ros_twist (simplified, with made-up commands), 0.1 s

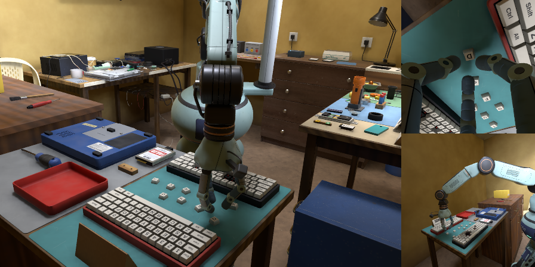R 633 -50 873, 0 1 -100, -16 -99 -1, 23, tips 0 -19 147, 17 10 147, -17 10 147. Base. Camera 1238 -121 1257, -93 5 -35, 5 100 3

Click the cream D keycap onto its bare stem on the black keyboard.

twist: {linear: {x: 0.001, y: 0.001, z: -0.054}, angular: {x: 0.00, y: 0.00, z: 0.00}}
gripper: {position: 0.022}
thumb: {thumb_x: 0.000, thumb_y: 0.000, thumb_z: 0.000}
index: {index_x: 0.000, index_y: 0.000, index_z: 0.000}
middle: {middle_x: 0.000, middle_y: 0.000, middle_z: 0.000}
cmd_vel: {linear: {x: 0.000, y: 0.000}, angular: {z: 0.00}}
